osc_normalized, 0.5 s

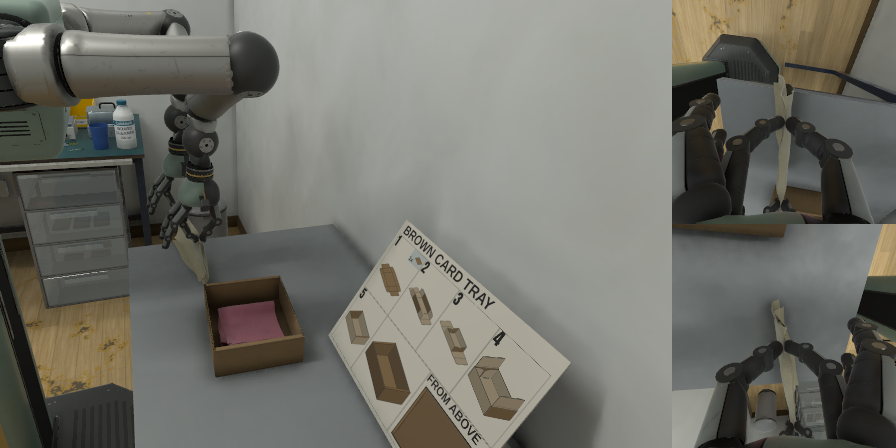R 358 -52 119, -7 0 -100, -100 -4 7, 0, tips 0 -10 145, 23 78 145, 0 6 147, -23 78 145. L 343 138 117, -6 -1 -100, 100 4 -6, 0, tips 0 11 145, 23 -77 145, 0 -6 147, -23 -78 145. Base. Camera 222 -1063 670, 39 80 -45, 91 -40 8

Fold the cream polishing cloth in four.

[-0.116, 0.071, 0.066, -0.001, -0.059, -0.006, 1.00, 0.000, 0.000, 0.000, 0.000, 0.000, 0.000, 0.000, 0.000, 0.000, 0.000, 0.000, 0.000, -0.097, 0.073, 0.067, 0.000, -0.060, -0.004, 1.00, 0.000, 0.000, 0.000, 0.000, 0.000, 0.000, 0.000, 0.000, 0.000, 0.000, 0.000, 0.000, 0.000, 0.000, 0.000]
